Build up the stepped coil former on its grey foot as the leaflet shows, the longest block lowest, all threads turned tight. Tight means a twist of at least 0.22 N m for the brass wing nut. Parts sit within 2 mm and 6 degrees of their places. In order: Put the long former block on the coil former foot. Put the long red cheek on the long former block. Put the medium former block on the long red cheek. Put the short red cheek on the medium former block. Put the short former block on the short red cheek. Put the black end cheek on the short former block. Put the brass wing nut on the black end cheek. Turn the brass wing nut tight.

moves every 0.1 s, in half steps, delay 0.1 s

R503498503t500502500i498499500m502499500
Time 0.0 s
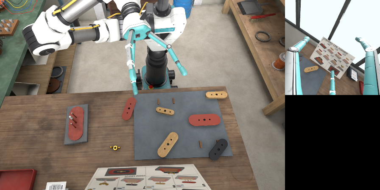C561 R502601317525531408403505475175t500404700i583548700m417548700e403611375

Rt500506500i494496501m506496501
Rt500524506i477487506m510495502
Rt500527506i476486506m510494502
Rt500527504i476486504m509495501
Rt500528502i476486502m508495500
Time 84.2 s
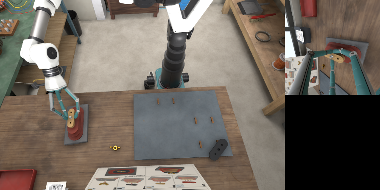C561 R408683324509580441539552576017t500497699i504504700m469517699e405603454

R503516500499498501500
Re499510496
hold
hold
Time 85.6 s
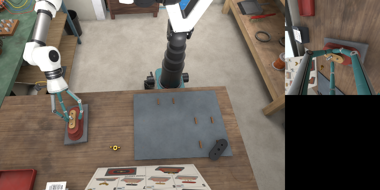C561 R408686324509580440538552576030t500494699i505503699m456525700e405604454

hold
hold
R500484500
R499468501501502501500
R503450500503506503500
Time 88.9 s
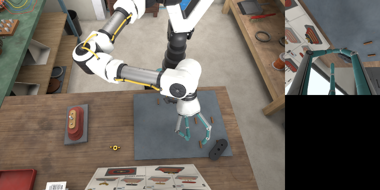C561 R544676297514589457587509549033t500494699i506504699m452528699e451621358

R593518476544512501500
R583520478545512505500
R575522481544512506500
R565526482543514511500
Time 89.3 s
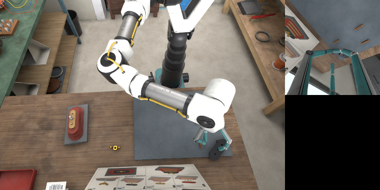C561 R562680293511598486591496542033t500494699i506504699m452528699e481622346

R554528485541514512500
R541526487537514514500
R528524491530512512500
R517520494523510511500
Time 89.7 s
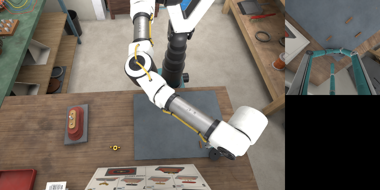C561 R570685292505600508594493534033t500494699i506504699m452528699e499621344

R508518500516506507500
R504514501
R501512501503502503500
hold
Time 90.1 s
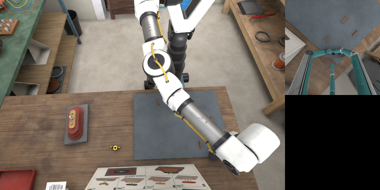C561 R572689292501598520595493529033t500494699i506504699m452528699e511620344

hold
hold
R501498504
hold
hold
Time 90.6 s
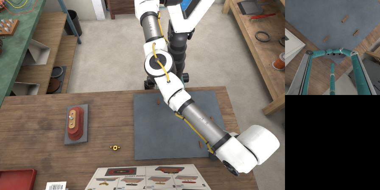C561 R572690292500598520596494529033t500494699i506504699m452528699e512620344

R499510504
R497522506497500500500
R497532506
R499532504
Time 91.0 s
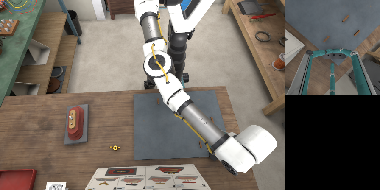C561 R571692292500598519596494529033t500494699i506504699m452528699e511621345

R501526501
R501520501
hold
hold
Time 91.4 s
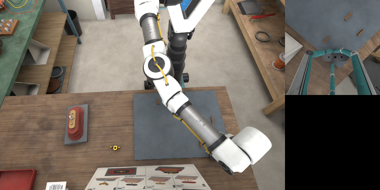C561 R571697292500598519596495529033t500494699i506504699m452528699e511623345

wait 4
R499498504
hold
hold
hold
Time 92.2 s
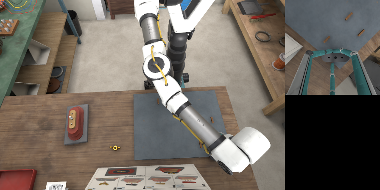C561 R571697292500598519596495529033t500494699i506504699m452528699e510624345

hold
Rt500504500i496498500m505497500
hold
Rm505498500
Rm505498500
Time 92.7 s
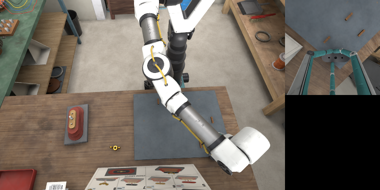C561 R571697292500598519596494529029t500495700i504504700m456525699e510624345

Rm505498500
Rm504497500
Rm504497500
Rm504497500
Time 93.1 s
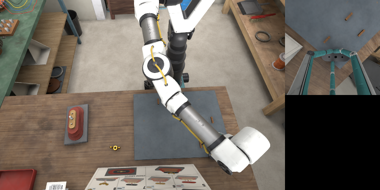C561 R571697292500598519596494529026t500495700i505504700m460523699e510624345

Rm504498500
Rm504498500
Rm504498500
hold
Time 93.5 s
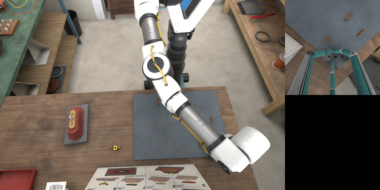C561 R571697292500598519596494529024t500495700i505504700m462522699e510624345

Rt500507497i491493496m508496499
Rt500513494i483489491m516491497
Rt500519492i476485487m524486495
hold
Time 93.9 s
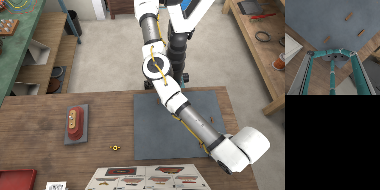C561 R571697292500598519596494529022t500497699i504504700m463521699e510624345

hold
R503496503
R503490503
R501482504499500499500
R499472504496500499500
R494462506487496496500
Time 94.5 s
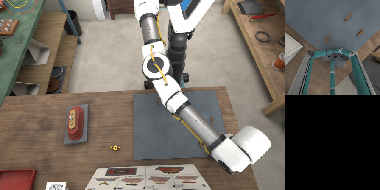C561 R571696292500598518596494529021t500497699i504503700m463521699e510623345

R490454507480492492500
R478446512470488488500
R466442517463486486500
R454444522457486486500
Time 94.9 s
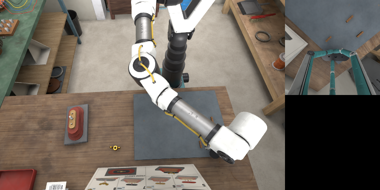C561 R569688292505600505594494534021t500498699i504503700m463521699e498622344

R444448523456486488500
R435454524456486491500
R427456527456486494500
R417458528458486498500t500517493
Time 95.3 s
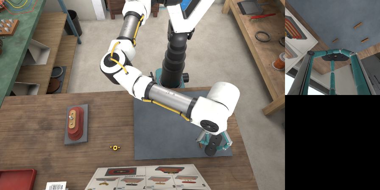C561 R559680294512597479590498543021t500498699i504503700m463521699e474621348

R407460530458488501500
R394464531456488505500
R384466533458488509500
R377468534463488515500
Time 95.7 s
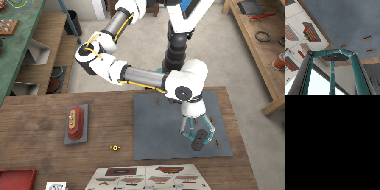C561 R542673297514588455587511548021t500498699i504503700m463521699e452620357

R375472534471490519500
R375476531476492522500
R373478530482494524500e407474593
R372478529486494526500e419472595
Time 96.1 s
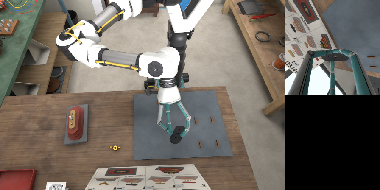C561 R520668301509579440582529550021t500498699i504503700m463521699e432617372

R372480526492494528500e424472596
R372482526498496528500e433474594
R372484526503496528500
R372486526506496528500
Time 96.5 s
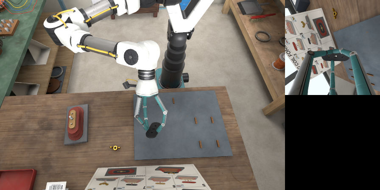C561 R496665305498577436574544551021t500498699i504503700m463521699e419612388

R372488526509496528500
R372490526509496528500
R370490524510494527500
R370492524515494525500
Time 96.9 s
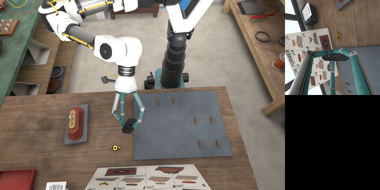C561 R473663310487579440564553555021t500498699i504503700m463521699e411609403

R369492523520494522500
R370494522526492519500
R369496520531490514500
R369498520537488508500
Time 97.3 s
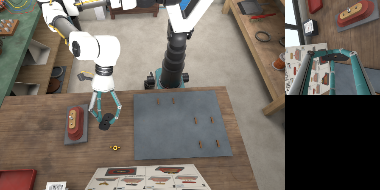C561 R449663314479584449555553565021t500498699i504503700m463521699e407607417

R373500519540486502500
R384502516542484497500
R396504513542484491500
R410506510541482487500
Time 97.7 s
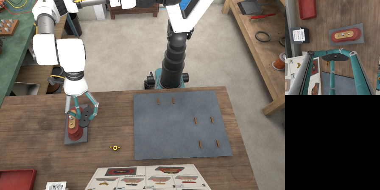C561 R427664318482594469548535580021t500498699i504503700m463521699e405606422

R422508508538482484500
R442510505534482483500
R460510503528486483500
R477508503521488487500
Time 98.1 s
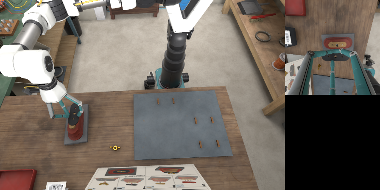C561 R415667320495599490541511590021t500498699i504503700m463521699e407607417

R489504503515490490500e508498469
R494502503
R499500501506496497500
hold
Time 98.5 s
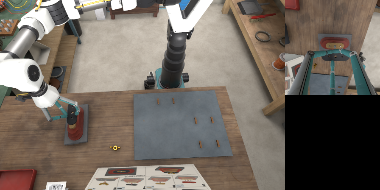C561 R413668321501600499537501593021t500498699i504503700m463521699e408607411

hold
hold
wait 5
R497500500
R492506500
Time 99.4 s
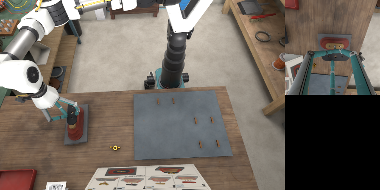C561 R413668321502600500536500593021t500498699i504503700m463521699e408607410

R483512497
R479516499500502500500
R479516499
R482516499
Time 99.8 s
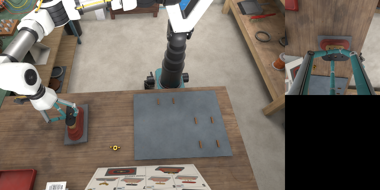C561 R410671320502600500536499593021t500498699i504503700m463521699e409608410

R489514500
R494512500
R499508501
R500506503
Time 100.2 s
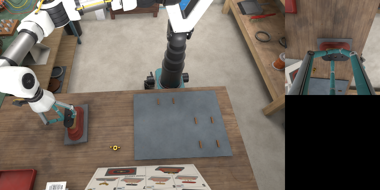C561 R407674320502600500537499593021t500498699i504503700m463521699e409608410

R501506501
R503506503
R503506503
R503504503
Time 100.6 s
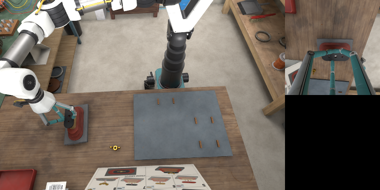C561 R407675320502600500537499593021t500498699i504503700m463521699e409608410

hold
hold
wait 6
R503502503499502499500
R503508503
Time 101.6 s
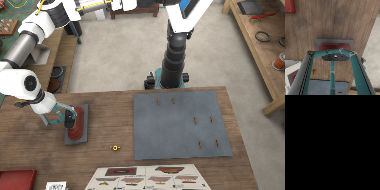C561 R407676320502600500537499593021t500498699i504503700m463521699e409609410

R503514503
R503516503
R503516503
R503516503
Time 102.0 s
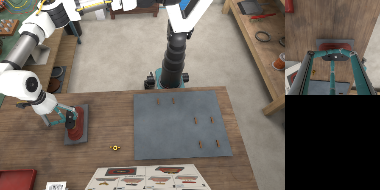C561 R407679320502600500538500593021t500498699i504503700m463521699e408609410

R503512503
R503508503
hold
hold
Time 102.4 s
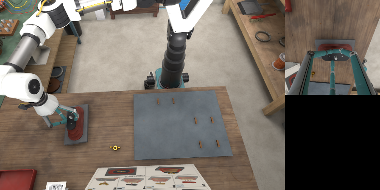C561 R407682320502600500538500593021t500497699i504503700m463522699e408610410

hold
R503498500t500496499i505502499m489506500
hold
Rt500495500
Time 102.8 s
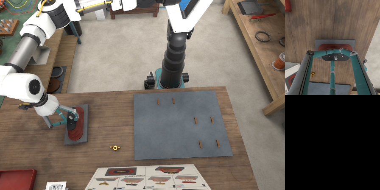C561 R407682320502600499538500593026t500496698i506504699m461523699e408610410

Rt500493501i506503500m489506500
R501496504t500493501i506504500m494504500
Rt500493501i507504501m497502500
Rt500493501i507504501
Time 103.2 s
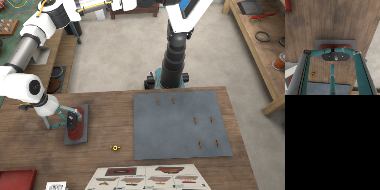C561 R407682320502600499538500593047t500487699i513508699m448530699e409610410

Rt500493500
Rt500494500
hold
hold
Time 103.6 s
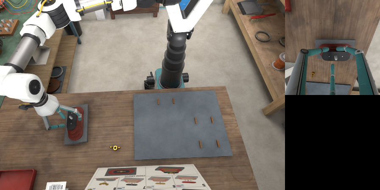C561 R407682320502600499538500593057t500478699i519511700m448530699e408610410

hold
R503482503t500495500i505502500m505497500
R503468503499498501500m510494500
R506464503496490504500i503502500m510494500
R510470501490482510500m510494500
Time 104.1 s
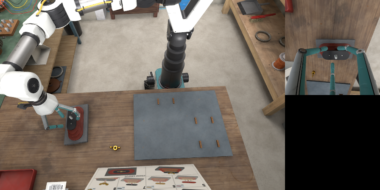C561 R407679320502600499537500593058t500473699i523513700m455526699e408609411

R518474501485474516500m510494500
R525476497479470519500m510494500
R535478495478468520500m510494500
R542482491479466522500m510494500
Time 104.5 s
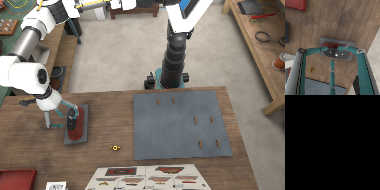C561 R409675319494599489522512597048t500473699i523514700m468519700e407608415

R551488488479466522500t500508498i490494497m508495498
R559490482479464522500t500499500i500500499m501499500
R568494479480464520500t500500501i499500500m503499500
R576496473485462519500t500496501i506503501m500500501
